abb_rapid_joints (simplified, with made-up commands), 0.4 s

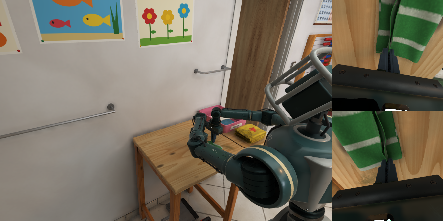R joints 75 24 -81 66 76 -88 -48, 566 -155 35, -1 -2 -100, 100 -1 -1, 3. L joints 73 -3 -75 46 67 -89 -44, 565 -15 34, 0 0 -100, -100 2 0, 3. Torso joints 411. Base. Camera -155 694 762, 76 -49 -43, -54 -84 1
T_ROB_R: MoveAbsJ [74.7,23.8,-80.7,66.2,75.7,-88.4,-48.0], v10, fine, tool0;
T_ROB_R: g_MoveTo 2.6;
T_ROB_L: MoveAbsJ [73.2,-3.0,-74.9,46.3,67.1,-89.3,-43.8], v10, fine, tool0;
T_ROB_L: g_MoveTo 2.7;
Set_torso [411.4];
Set_base [0.0,0.0,0.0];

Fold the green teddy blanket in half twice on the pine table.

T_ROB_R: MoveAbsJ [74.4,23.3,-80.8,64.9,75.5,-87.8,-48.8], v20, fine, tool0;
T_ROB_R: g_MoveTo 0.0;
T_ROB_L: MoveAbsJ [73.0,-3.7,-75.0,44.3,66.9,-88.5,-44.8], v20, fine, tool0;
T_ROB_L: g_MoveTo 0.5;
Set_base [0.0,-0.1,0.0];
